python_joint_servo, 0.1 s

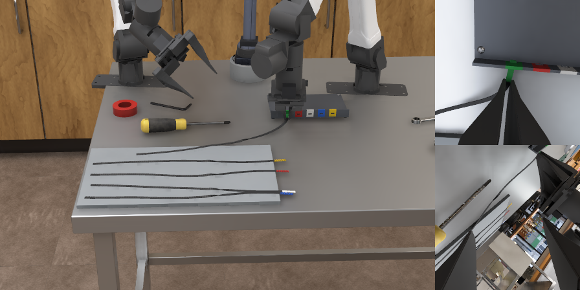R joints 27 -36 159 -1 62 29, 253 -93 81, 46 75 -47, -42 65 63, 75. L joints 37 16 108 57 90 38, 274 105 19, -2 1 -100, -3 100 1, 6. Camera 1754 105 754, -87 -9 -48, -10 99 -1
right.servo_j([0.466, -0.621, 2.768, -0.011, 1.085, 0.512])
right.gripper.move(0.075)
left.servo_j([0.642, 0.276, 1.893, 0.994, 1.569, 0.671])
left.gripper.move(0.006)

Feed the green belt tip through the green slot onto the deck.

left.servo_j([0.642, 0.272, 1.900, 0.994, 1.569, 0.687])
left.gripper.move(0.004)
